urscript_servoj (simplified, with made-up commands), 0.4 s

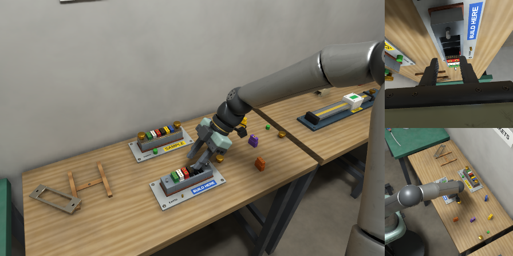R joints 48 37 46 110 15 45 -104, 521 29 82, 5 59 -81, -100 7 0, 38. Torso joints 495. Camera 83 303 632, 66 -40 -64, -49 -87 3
servoj([0.8307, 0.6525, 0.7982, 1.9192, 0.2572, 0.7906, -1.8204])
rq_move(167)
set_torso([0.495])

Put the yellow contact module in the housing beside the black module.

servoj([0.9008, 0.5571, 0.7490, 1.9727, 0.4324, 0.5738, -1.6075])
